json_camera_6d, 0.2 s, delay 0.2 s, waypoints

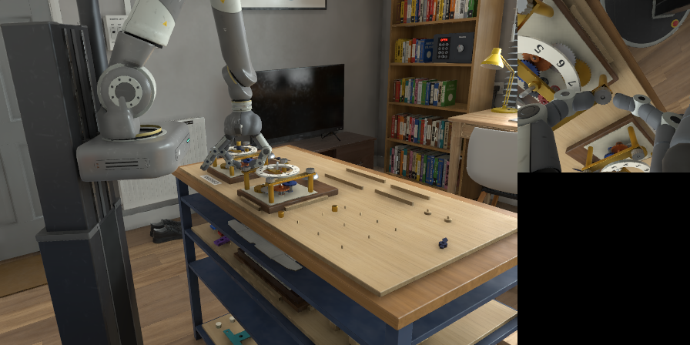R -41 -17 1250, 5 95 30, -99 0 17, 25, tips 0 -25 158, 30 122 159, 0 23 161, -30 122 159. Base. Camera 461, -5 -95 -30
{"arm": {"position": [-0.041, -0.017, 1.250], "rotation": [-0.159, 0.300, -0.941, -0.986, 0.001, 0.166], "gripper": 0.025, "thumb": [0.000, -0.025, 0.158], "index": [0.030, 0.122, 0.159], "middle": [0.000, 0.023, 0.161], "ring": [-0.030, 0.122, 0.159]}, "base": [0.000, 0.000, 0.000]}

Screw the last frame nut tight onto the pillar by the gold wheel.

{"arm": {"position": [-0.039, -0.017, 1.248], "rotation": [0.673, 0.186, -0.715, -0.737, 0.236, -0.633], "gripper": 0.025, "thumb": [0.000, -0.026, 0.158], "index": [0.030, 0.125, 0.157], "middle": [0.000, 0.023, 0.161], "ring": [-0.030, 0.125, 0.157]}, "base": [0.000, 0.000, -0.001]}
